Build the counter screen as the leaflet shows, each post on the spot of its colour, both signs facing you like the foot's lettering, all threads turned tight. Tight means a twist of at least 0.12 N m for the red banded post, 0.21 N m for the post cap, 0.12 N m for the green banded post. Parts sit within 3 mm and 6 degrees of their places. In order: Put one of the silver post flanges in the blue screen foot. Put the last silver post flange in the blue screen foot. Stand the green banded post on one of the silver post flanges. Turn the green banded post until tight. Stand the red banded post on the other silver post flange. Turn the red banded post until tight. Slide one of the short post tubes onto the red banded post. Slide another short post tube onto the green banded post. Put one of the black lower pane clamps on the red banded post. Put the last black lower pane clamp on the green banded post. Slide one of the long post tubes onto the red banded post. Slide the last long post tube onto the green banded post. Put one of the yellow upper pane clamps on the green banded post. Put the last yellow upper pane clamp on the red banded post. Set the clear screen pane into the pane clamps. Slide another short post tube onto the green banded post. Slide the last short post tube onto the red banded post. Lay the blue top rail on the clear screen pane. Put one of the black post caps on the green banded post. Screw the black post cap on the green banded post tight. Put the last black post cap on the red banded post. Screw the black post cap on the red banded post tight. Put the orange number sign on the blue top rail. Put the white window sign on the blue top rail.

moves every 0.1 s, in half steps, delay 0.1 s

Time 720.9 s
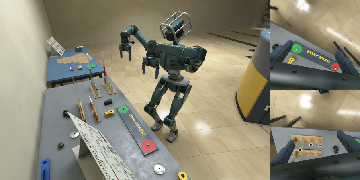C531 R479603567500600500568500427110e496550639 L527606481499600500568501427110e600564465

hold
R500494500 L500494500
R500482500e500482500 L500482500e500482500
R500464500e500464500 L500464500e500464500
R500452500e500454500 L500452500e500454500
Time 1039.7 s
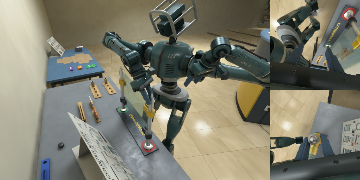C531 R520595383541587472444500417033e464541465 L568580401481591538411500455056e646563377

hold
R500494500
R490474507
R478454514
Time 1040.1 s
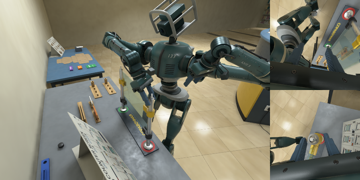C531 R520594383541587472444500417044e463541465 L568580401481591538411500455056e646563377

R473444519
R470446520
R445462529502510499500e477480546
R419476539501520497500e462482570
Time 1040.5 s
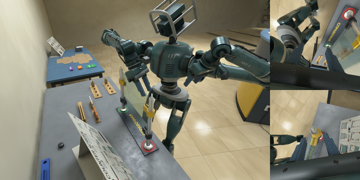C531 R514583387541587472444500417044e461538470 L568580401481591538411500455056e646563377

R406484549499526498500
R405484552499526498500
R407486551499526498500
R409486552499526498500
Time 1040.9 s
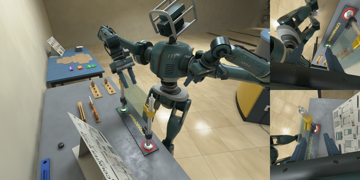C531 R494579397536586464429500429044e452535487 L568580401481591538411500455056e646563377

R408486555499526498500e475500586
R409484557499526498500e482502585
R413484559497526499500e485508584
R414486561498526501500e487512583
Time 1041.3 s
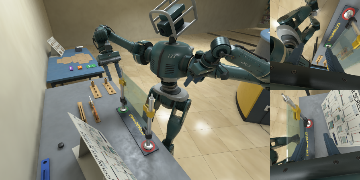C531 R474575408530585456417500445044e446536505 L568580401481591538411500455056e646563377

R413484564500526500500e492514578
R415484565499526498500e496516574
R416486567499526498500e499520575
R417484568497526499500e502522572
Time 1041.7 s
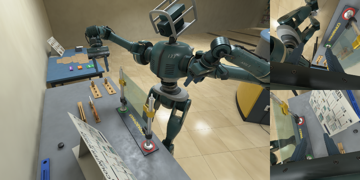C531 R456572422521584449408500462044e444539522 L568580401481591538411500455056e646563377

R420486569498526501500
R420486571498526501500
R421484573500526500500
R422484575499526498500
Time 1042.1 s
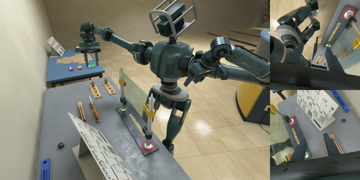C531 R438568437511582444402500480044e445545537 L568580401481591538411500455056e646563377

R425484576497526499500e512526551
R428486579498526501500e513526549
R429486581498526501500e513528543
R431486580498526501500e513526538
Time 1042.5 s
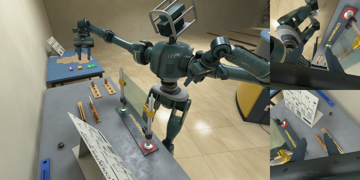C531 R422565454500581442400500500044e447551549 L568580401481591538411500455056e646563377

R432486582498526501500
R433484585498526501500
R434486587500526500500
R436484586500526500500
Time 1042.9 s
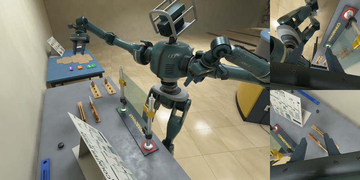C531 R407561472489580441402500519044e450558556 L568580401481591538411500455056e646563377

R439486587498526501500
R440486591498526501500
R441486593499526503500
R443484592499524503500
